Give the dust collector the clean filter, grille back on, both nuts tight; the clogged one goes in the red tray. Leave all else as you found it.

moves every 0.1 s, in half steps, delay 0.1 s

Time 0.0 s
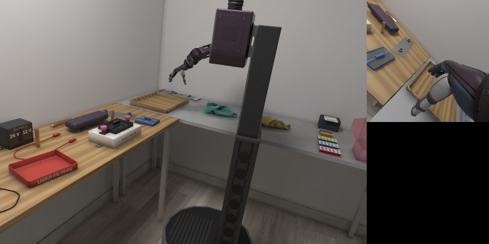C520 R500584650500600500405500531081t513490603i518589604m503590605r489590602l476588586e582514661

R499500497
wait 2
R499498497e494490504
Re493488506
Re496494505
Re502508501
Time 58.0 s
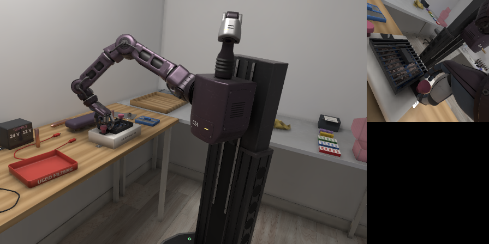C520 R421618524500600500597500476040t513513604i520566605m506566605r492534555l482533549e445530535

R503500499500616500500
R503500499500614500500
R503498497500614500500
R503498497499614502500
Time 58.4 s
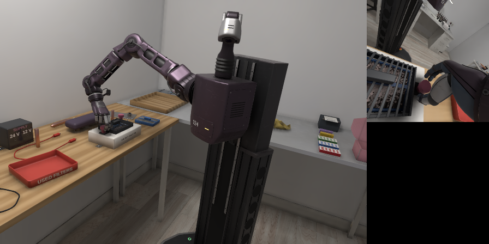C520 R421618524500600500547500412040t513513604i520566605m506566605r492534555l482533549e453528547

R503498499500616500500
R503498499500616500500
R503498499500604500500t500511500i500489500m499489500l501499501
R502500501502580501500t501514498i499493499m499494499l501499500
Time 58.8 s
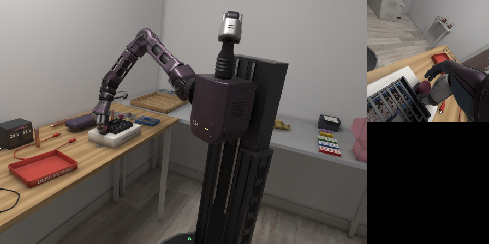C520 R422618524501600499462500408030t513518604i520560605m505560605r492534555l482533550e465521555

R500500500502550501500t500503500i500497500m500497500
R500500500502522501500t500499501i500496500
Rt501518494i499489497m500488496r500500499
Rt505540480i498478492m499478490r500500497l500500498
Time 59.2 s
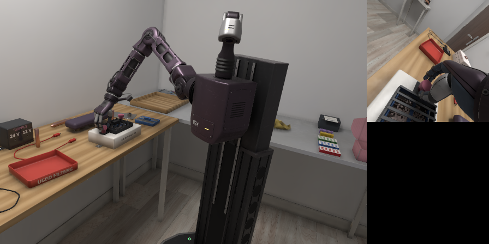C520 R422618524500600500447500415023t513522604i520557605m506560605r492534555l482533550e468520557

Rt508547467i496472487m498472485
Rt506542474i496477490m499476488l501500498
Rt504536480i495481492m499477490r500500498l501500498
R499498497500488500500t503530486i494488496m500481493r500500498
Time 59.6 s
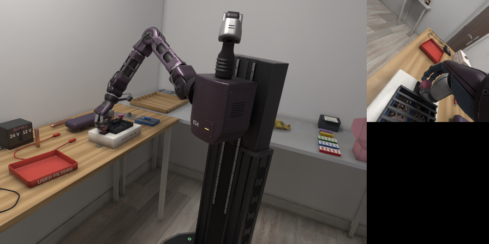C520 R422618524500600500448500415015t514526603i524549603m503559605r492534552l483533547e468521557

R496498498500466500500t501525489i494494498m501482494r500500498l500500498
R494500500500436500500t502525490m498483494r500500498l500500498
R494500500499408502500t501523491i498492497m500485494r500500498
R494500500502388501500t498520493i498493498m500486495r500501498l500501498
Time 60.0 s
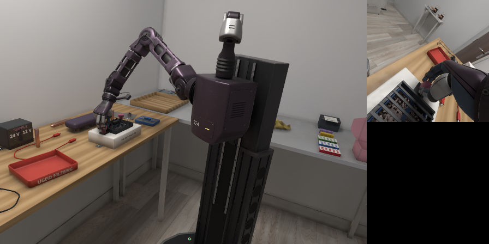C520 R422618524500600499497499400016t518525604i520552604m505557605r492533549l482533545e462523554

R494500498502382501500t495518493i498495498m500488495e444536462
R496500498502382501500t493517494m500489496
R495500496500382500500t492516494i499495498m500490496r500501499l500501499
R495498496500382500500t491515495i499496499m500491497e453524446
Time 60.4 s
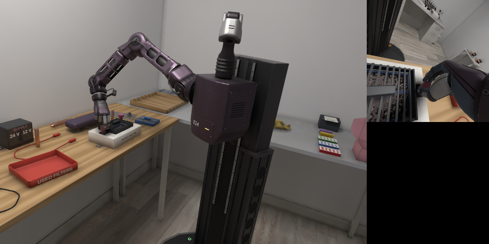C520 R422618525500600500564500423017t519525604i519552604m505556605r492535548l482534543e452529546

R496498494500382500500t490515495
R497500490500382500500r499501499l500501500
R500500489500382500500t490515495i500497500
R500498489498382499500
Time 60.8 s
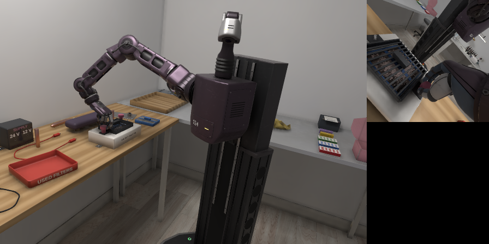C520 R421618525499600500600501506018t518523604i520552605m505556605r491536547l482535543e445530534

R503498488499382497500t489515494i500498499m500493497
R505500489501382498500e498470452
R507500488500382500500i499498499e505464457
R509498489499380497500t497515495i499495498m499492497e513468479
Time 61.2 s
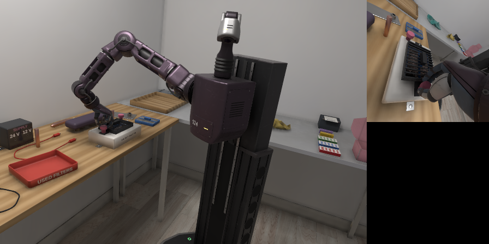C520 R420618525499600500562500578019t518524604i520553604m506557605r491536547l482535543e445524525

R510498491499380497500e518476509
R511498494501382498500e520486536
R513498494500382500500t493513496e524490553
R510498496498382499500e528494563
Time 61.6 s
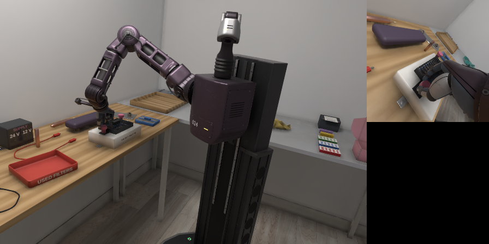C520 R420618524500600500494500600017t522526603i521553604m505557605r491536547l482535543e449520530

R512498498498382499500e535492564
R512498498500382500500e539488557
R512498498502382501500t491512496e546486557
R511498500500384500500
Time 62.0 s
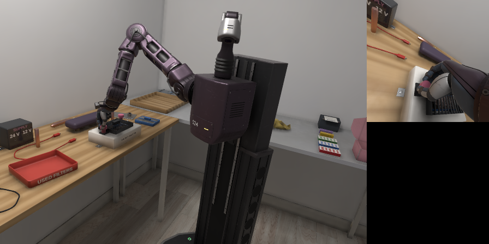C520 R420618523500600500422500563017t521526603i521553604m505557605r491536547l482535543e457518541

R510498502501382498500e566504587
R509498504500394500500t496506499i499497500m500495499e567518590
R507498505502416501500t501500500i501500500m500499500e555522572
R507500505502446501500t501498500i500502500m500502500e537516543
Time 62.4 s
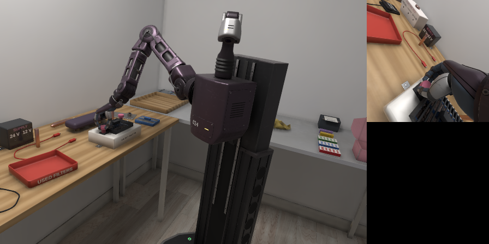C520 R421618523500600500400500494019t521526604i521555605m505558606r491536547l482535543e469520557

R505500504502476501500t500496500i500503500m500503500
R502500501500504500500t497490501i499508500m500508500r500500501l500500501
R500500500500534500500t494490501i499508500m500508499r501497503l500500503e497520514
R499500497500564500500t493492501i498508500m501504500r500498505l500499503
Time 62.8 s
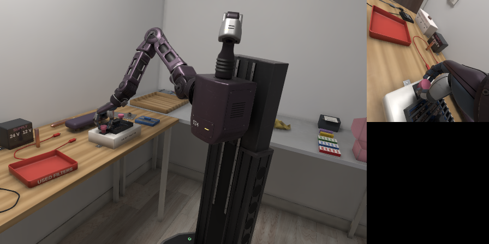C520 R421618524500600500400500495035t519517604i521563605m505566605r491535548l481535544e470522561

R501500498500592500500i499503500m501500500r500499503l501498505
R503500499501608498500t497498500r500500502l500499503e450556490
R503500499501616498500t498499500i500499500r500500502e434534460
R502500501503616499500l500500501e427492419
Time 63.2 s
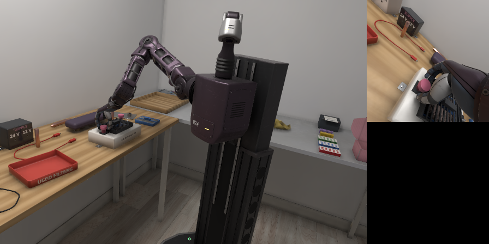C520 R422618524501600499429501570040t514513605i520566605m506566605r492534553l481534548e461531558

R501500498503616499500r500500502e431458383
R502500494502614501500r500500502e443446369
R502498494502616501500l501500501e458460379
R502498496500616500500r500500502e471494428
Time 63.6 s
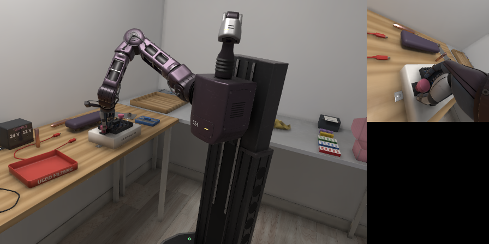C520 R422618524500600501494499600041t513513605i520566605m506566605r492533554l482534549e449522533

R501500498497616501500r500500501e478512459
R502500501498616499500l500499501
R503500499500614500500e484520487
R503500499500614500500e488522497
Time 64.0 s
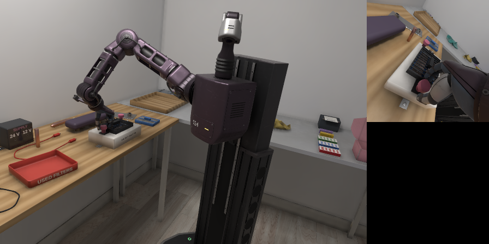C520 R421618524500600500577500564041t513513605i520566605m506566605r492533555l482533550e445526528

R503498499500616500500
R504498500498616499500
R504500500498614499500
R503500499500616500500
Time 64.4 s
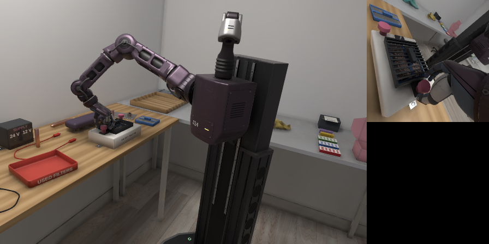C520 R421618524500600500600500496041t513513605i520566605m506566605r492533555l482533550e445531534

R503498499500614500500
R503498499500614500500
R503500497500614500500
R503500497500614500500
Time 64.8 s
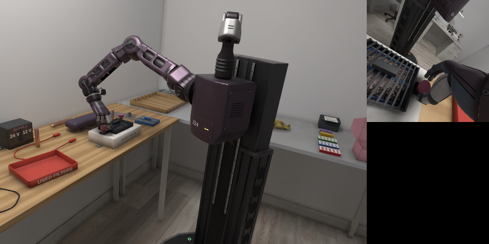C520 R421618524500600500565500424041t513513605i520566605m506566605r492533555l482533550e452530547

R503498497500616500500
R503498499500614500500
R501498498500614500500
R502500501500602500500t500505500i500495500m500495500
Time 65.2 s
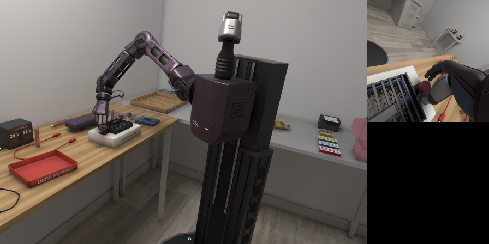C520 R422618524501600499477500403040t513513605i520566605m506566605r492533555l482533550e463524555

R502500501502580501500
R500500500502552501500t500505500m500495500
Rt499505500i500496500m500495500
Rt499504500i500496500m500495500
